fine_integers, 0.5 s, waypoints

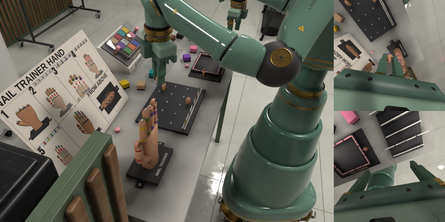R 366 -189 107, 0 0 -100, 0 -100 0, 110. L 370 477 254, 0 0 -100, -82 57 0, 15. Base. Camera 46 1017 693, 36 -65 -67, -87 -49 1
36572,-18850,10685,-31414,-1,8,11000,36978,47683,25399,-14570,27821,-19,1540,0,0,0

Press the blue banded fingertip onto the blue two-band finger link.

36576,-18885,10680,-31416,0,4,11000,34935,54813,28583,-22674,21893,-74,0,5,-17,-1
